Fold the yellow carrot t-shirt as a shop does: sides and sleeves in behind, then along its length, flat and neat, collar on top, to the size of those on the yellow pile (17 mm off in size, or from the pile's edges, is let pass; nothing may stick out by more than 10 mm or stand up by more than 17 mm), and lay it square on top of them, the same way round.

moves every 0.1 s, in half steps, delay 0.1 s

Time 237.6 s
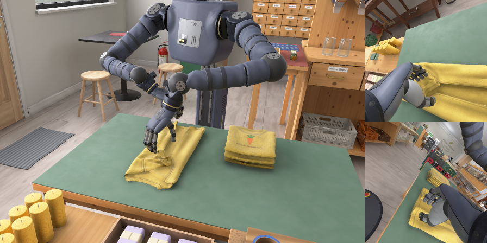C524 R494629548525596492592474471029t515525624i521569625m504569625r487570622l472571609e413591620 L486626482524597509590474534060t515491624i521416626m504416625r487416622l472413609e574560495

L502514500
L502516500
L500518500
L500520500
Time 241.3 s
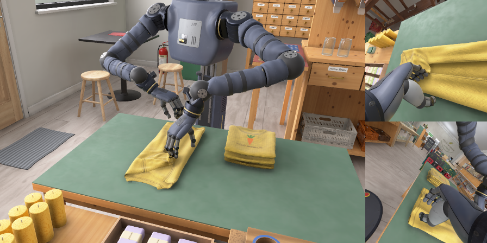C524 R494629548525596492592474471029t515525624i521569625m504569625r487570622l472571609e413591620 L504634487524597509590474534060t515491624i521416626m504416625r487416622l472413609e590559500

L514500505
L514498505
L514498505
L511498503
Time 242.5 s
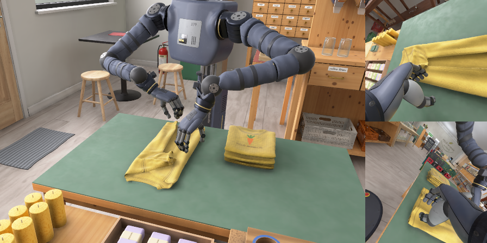C524 R494629548525596492592474471029t515525624i521569625m504569625r487570622l472571609e413591620 L512630490523597509590475535059t515490624i521416626m504416625r487416622l473414609e600555503

L517478516498496507500t500497500i500503500m500502500r500502500l500502500
L518476520498494507500t500493500i500504500m500502500
L520474522498494507500t500499500i500502500m500503500r500502500l500502500
L521472524498496507500t500495500i500503500m500501500
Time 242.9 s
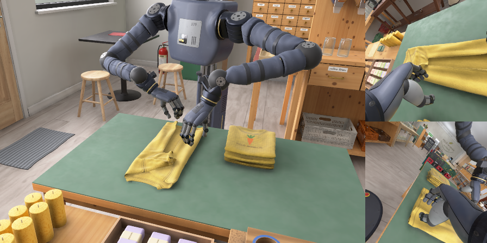C524 R494629548525596492592474471029t515525624i521569625m504569625r487570622l472571609e413591620 L516625494517598507590482539049t515484624i521420626m504419625r487418622l473416610e606552506

L519472524498496507500t500502500i500500499m500501500
L512482515i500499500
Li500499500
L500500500500500500500
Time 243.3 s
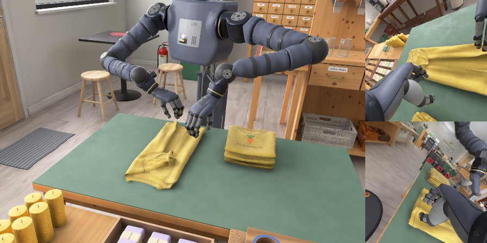C524 R494629548525596492592474471029t515525624i521569625m504569625r487570622l472571609e413591620 L519620498513599506590486542049t515485624i521420625m504420625r487420622l472418610e612548510

hold
hold
L494502493500506502500r500501500l500501500
L486504485499510502500t500499500
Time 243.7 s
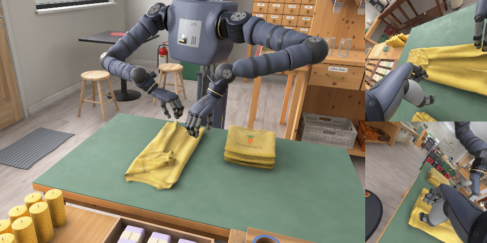C524 R494629548525596492592474471029t515525624i521569625m504569625r487570622l472571609e413591620 L519620498513599506590486542050t515485624i521421625m504420625r487420622l472418610e613548510

L479506481499514502500i500501500m500501500
L476506477499516504500i500501500m501500500r500502500l500501500
L470506473499520504500t500495500i500503500m500501500
L467508467497524505500t500499500i500502500m500502500l500502500
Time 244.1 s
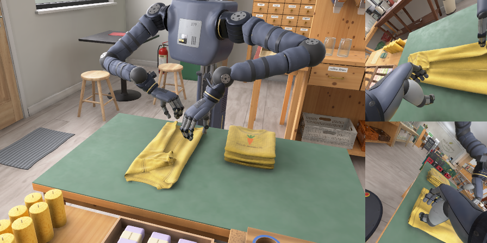C524 R494629548525596492592474471029t515525624i521569625m504569625r487570622l472571609e413591620 L515621493511599504594489531048t515484624i521421625m504421625r487421622l472419610e610550508

L461510462498528507500t500494500i500503500
L458510459498530507500t500501500i500501500m500502500r500502500l500502500
L458510457496530507500t500497500i500502500m500501500e455514477
L458510459496530507500t500501500i500501500m500499500l500501500e455514478
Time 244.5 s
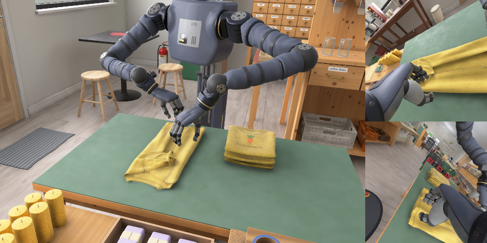C524 R494629548525596492592474471029t515525624i521569625m504569625r487570622l472571609e413591620 L506624485507600501599493510043t515481624i521424625m504423625r487423622l472421609e602553504

L461510462498528507500m500502500e456514480
L464510466498526507500m500499500r500501499l500501500
L469508469497522505500m500502500
L475506475497520505500m500499500r500501500l500501500
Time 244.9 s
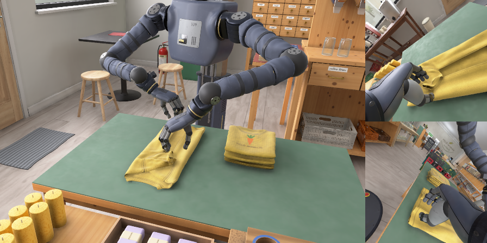C524 R494629548525596492592474471029t515525624i521569625m504569625r487570622l472571609e413591620 L497626476502600498599498490042t515481624i521425625m504423625r487424621l472422609e593557500

L480504480499516502500t500495499i500502500m500501500
L486504485499512502500t500499500i500501500m500502500
L491502490t500496500i500502500m500501500
Lt500502500i500499500m500501500
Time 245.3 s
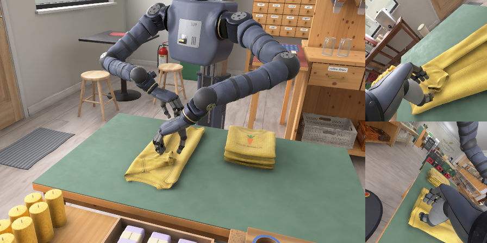C524 R494629548525596492592474471029t515525624i521569625m504569625r487570622l472571609e413591620 L493627472499600497598500480039t515479624i521426625m504424625r487425622l472423609e586560498

Lt500502500i500499500
L500500502
L500502502500502500500t500500501r500501500l500501500
L500508500500508500500t500495500i500503500
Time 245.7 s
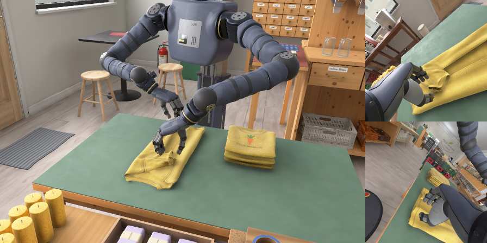C524 R494629548525596492592474471029t515525624i521569625m504569625r487570622l472571609e413591620 L493627472499600497598500479040t515480624i521426625m504425625r487425622l472423609e586560498

L500516498500514500500t500499500i500502500m500502500r500501500l500502500
L501520498500516500500t500495499i500503500r500501500
L501518498500516500500t500501500i500501500m500502500r500502500l500502500
L501516498500516500500
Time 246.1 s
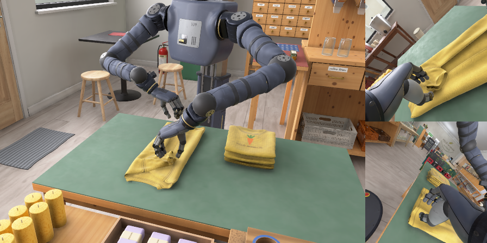C524 R494629548525596492592474471029t515525624i521569625m504569625r487570622l472571609e413591620 L493630472499600497595500469034t515477624i521428625m504427625r487426622l472425609e584562498

L502516500500516500500t500501500m500499500
L502514500500516500500t500496499i500502499m500501500r500501500l500501500
L501512498500516500500t500499500i500501500m500502500r500501500
L500508498500516500500t500496500i500502500m500501500r500504500l500505500
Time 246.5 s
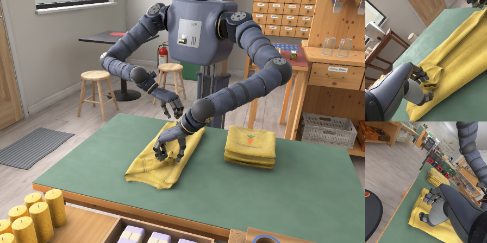C524 R494629548525596492592474471029t515525624i521569625m504569625r487570622l472571609e413591620 L494634471498600497591500459034t515477624i521429625m504427625r487428622l472426609e581564498

L500504500500516500500t501489498i500506499m500502499r500505500l500505500
L500502500500510500500t500501500i500499500m500499500r500501500l500501500
Li500498501m500501501r500498500l500497500
Lr500497500
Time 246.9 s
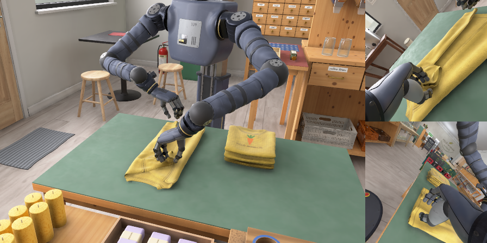C524 R494629548525596492592474471029t515525624i521569625m504569625r487570622l472571609e413591620 L494635471498600497586500450027t515472623i521432625m504429625r487431622l472430609e578566497

Lt500501500i500501500m500503500r500501500l500501500
Lt500495499i500503499m500501499r500505500l500506500
Lt500498501i500503500m500503500r500503500l500503500
Lt500495500i500503500m500502500r500504500l500504500
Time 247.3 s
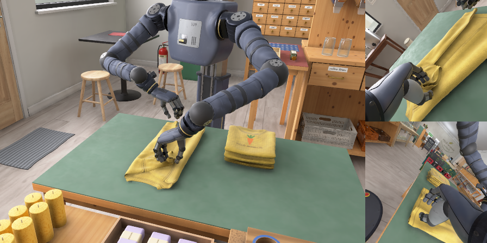C524 R494629548525596492592474471029t515525624i521569625m504569625r487570622l472571609e413591620 L494635471498600497586500450028t515474624i521431625m504431625r487432622l472430610e578566497

Lt502484496i500509498m500505499r500504500l500503500
Lt500495499i500503500m500501500
Lt499503501m500502500r500499500l501500500
Lt499501501i500500501r500503500l501503500
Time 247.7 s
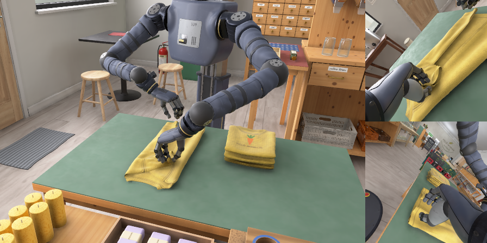C524 R494629548525596492592474471029t515525624i521569625m504569625r487570622l472571609e413591620 L494635471498600497586500450014t516464622i521437625m504434625r487437622l472434610e578566497

Lt501489497i500506498m500504499l500504500
Lt503478492i499512496m500506498r500504500
Lt500503502i500501501m500502501r500501500l500501500
Lt500503502i500499501m500500501r500502500l500502500
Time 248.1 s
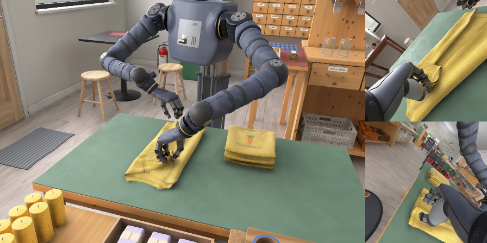C524 R494629548525596492592474471029t515525624i521569625m504569625r487570622l472571609e413591620 L494635471498600497586500450002t516457621i521442623m504438624r487440622l472438610e578566497

Lt501490496i500507497m500503499r500503500l500503500
Lt502479491i500512495m500507497r500504500l500504500
Lt501485493i500509497m500505498
Lt502485494i499510497
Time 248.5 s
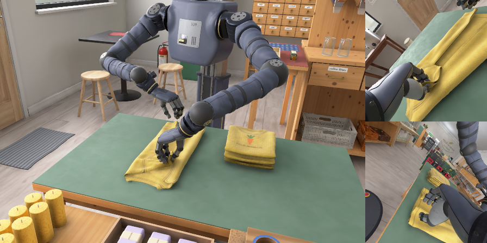C524 R494629548525596492592474471029t515525624i521569625m504569625r487570622l472571609e413591620 L494635471498600497586500450000t515455621i521442624m504443623r487443622l472441610e578566497

Lt503483491i499513495m500503499
Lt504478489i499516494m500505499r500501500l500501500
Lt504477487i499517493
Lm501506498r500502500l500502500
Lt504477487i497518492r500502500
hold
Lm500507497
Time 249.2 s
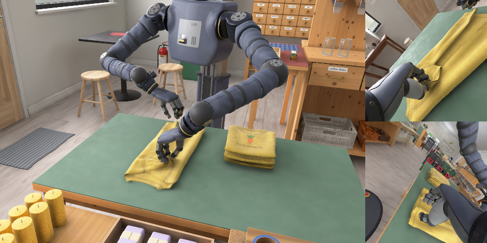C524 R494629548525596492592474471029t515525624i521569625m504569625r487570622l472571609e413591620 L494635471498600497586500450000t515453620i522442625m504444624r487446622l472444610e578566497

Li500519492
hold
Lt505477487l500501500
Lr500501500
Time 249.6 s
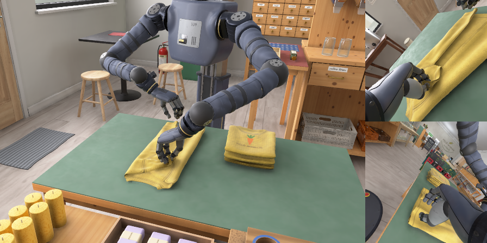C524 R494629548525596492592474471029t515525624i521569625m504569625r487570622l472571609e413591620 L494635471498600497586500450000t515452620i523443625m504444624r487447622l472444610e578566497

Li495517493
L502498500500498502500
L505498497501492506500
L507498494504486509500t505477487l500501500
L507498494505484511500m501508497
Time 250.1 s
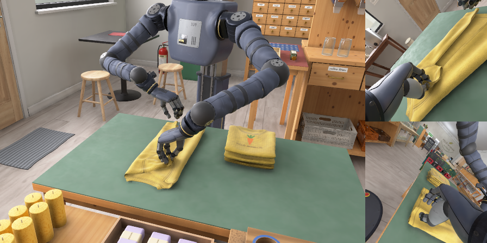C524 R494629548525596492592474471029t515525624i521569625m504569625r487570622l472571609e413591620 L494635471496600498588502452000t515452620i524444625m503444624r487448622l472445610e579566498

L507498494505486511500i496518492
L507500494505486511500r500501500
L505500495505484511500
L507500494504484509500t507477487i500520491
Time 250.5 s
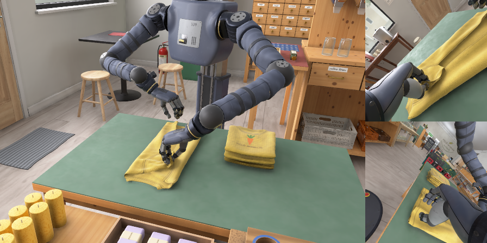C524 R494629548525596492592474471029t515525624i521569625m504569625r487570622l472571609e413591620 L495634469488599501592511463000t512451620i519443625m503443625r487448622l472446610e584567500

L505500495503484512500
L505500495503484514500e523500509
L507502496504484515500
L507502494502484516500
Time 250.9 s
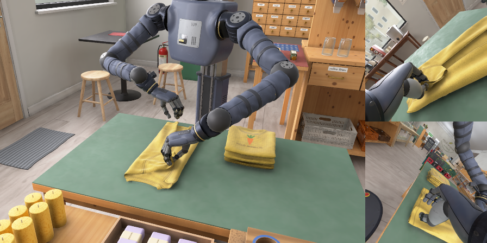C524 R494629548525596492592474471029t515525624i521569625m504569625r487570622l472571609e413591620 L496634468481598502594519473000t511451620i518443625m503443625r487449622l472446610e589568502

L507504496502482516500
L507504496502482516500
L507506496502484516500
L505506497503484518500
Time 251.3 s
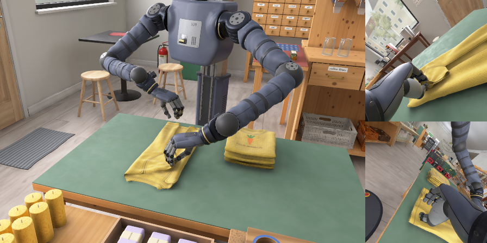C524 R494629548525596492592474471029t515525624i521569625m504569625r487570622l472571609e413591620 L497635467468595500594532487000t511451620i518443625m503443625r487449622l472446610e594570505

L503504497503486514500
L502502500501492506500
L500500500
hold
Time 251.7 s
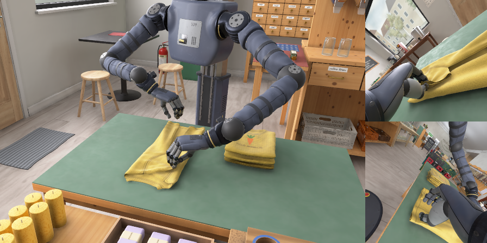C524 R494629548525596492592474471029t515525624i521569625m504569625r487570622l472571609e413591620 L498636466459591499591540496000t511451620i518443625m503443625r487449622l472446610e597572508

hold
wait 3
L494498501499500496500
L491498504500500492500
L491498504500500492500
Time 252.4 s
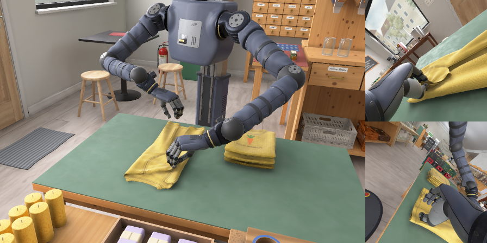C524 R494629548525596492592474471029t515525624i521569625m504569625r487570622l472571609e413591620 L497636467460592498592540496000t511451620i518443625m503443625r487449622l472446610e597572507

L493498504500500492500
L495498503499500488500t507484493i502516494m502507497r500499500l500499500
L498496500500500484500t505502501i503506498m501501499r500494500l500494500
L498496500500500484500t504514504i502498500m501498500r500492500l500493500
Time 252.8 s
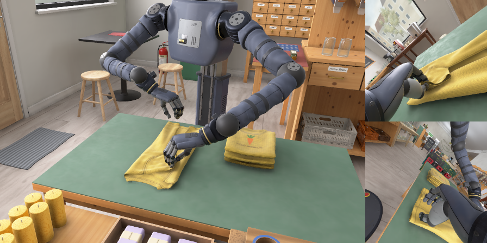C524 R494629548525596492592474471029t515525624i521569625m504569625r487570622l472571609e413591620 L496635467466594498594534496000t511451620i518443625m503443625r487449622l472446610e595569505

L498496500500500484500t503516504i501497500m500498500r500493500
L498496500500500484500t502518503i500493500m500494500r500493500l500493500
L498496500498500484500t500508501i500496500m500497500r500496500l500495500e486474485
L496496501498500484500t500506500i500494500m500494500r500494500l500493500
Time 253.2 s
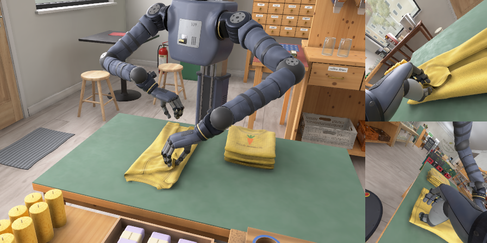C524 R494629548525596492592474471029t515525624i521569625m504569625r487570622l472571609e413591620 L496635467480598498598520496013t515467624i521439625m504439625r487439622l472438610e593565502

L496496501500500484500t500502500i500497500m500496500
L497496503500500484500t500504500i500494500m500494500r500494500l500494500
L498496500500500484500i500497500m500497500
L502498500500500484500t500503500i500497500m500497500r500497500
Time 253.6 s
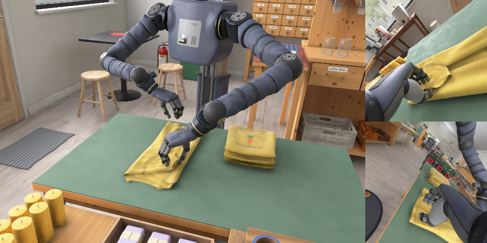C524 R494629548525596492592474471029t515525624i521569625m504569625r487570622l472571609e413591620 L496634468490599497599510496024t515473624i521434625m504434625r487434622l472432610e589560499

L508500498498498484500r500498500
L512498499498496484500l500499500
L518498497500496484500t500501500i500499500
L520498497500498484500
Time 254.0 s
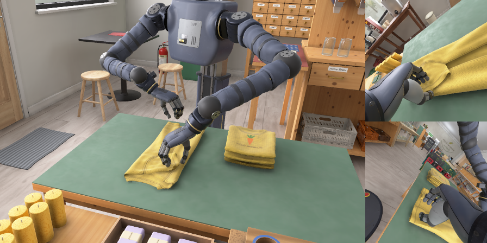C524 R494629548525596492592474471029t515525624i521569625m504569625r487570622l472571609e413591620 L498634467504600497600496498031t515476624i521431625m504430625r487429622l472428610e587558498

L520500497500498485500t500501500i500499500m500499500
L520500499499496490500
L520498497499496494500t500501500r500499500l500499500
L520496497500496498500
